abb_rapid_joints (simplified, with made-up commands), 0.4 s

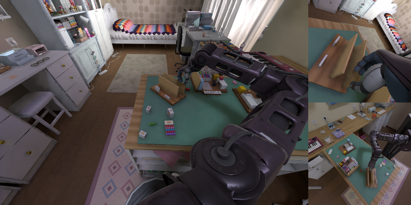R joints 68 100 -60 108 79 -67 22, 395 -478 134, -7 -7 -100, 98 -21 -5, 22, tips 12 22 104, 20 56 105, 5 57 105, -8 34 55, -18 33 50. Torso joints 534. Base. Head -38 46. Camera 113 -53 471, 55 -43 -72, -62 -79 0
MoveAbsJ [67.8,99.8,-59.6,108.1,79.0,-66.7,22.4], v10, fine, tool0;
g_MoveTo 22.0;
Set_thumb [12.5,22.0,104.3];
Set_index [20.1,56.4,105.2];
Set_middle [5.1,56.7,105.4];
Set_ring [-8.2,33.6,55.2];
Set_little [-18.0,32.5,49.8];
Set_torso [534.2];
Set_base [0.0,0.0,0.0];
Set_head [-38.1,46.0];

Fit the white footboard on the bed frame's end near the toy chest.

MoveAbsJ [67.4,99.9,-60.8,106.9,87.0,-61.1,2.9], v40, fine, tool0;
Set_thumb [12.6,22.0,104.3];
Set_index [20.3,57.1,105.6];
Set_middle [5.0,57.3,105.3];
Set_ring [-8.4,33.6,56.1];
Set_little [-17.7,32.6,50.5];
Set_base [-0.1,-0.2,0.0];
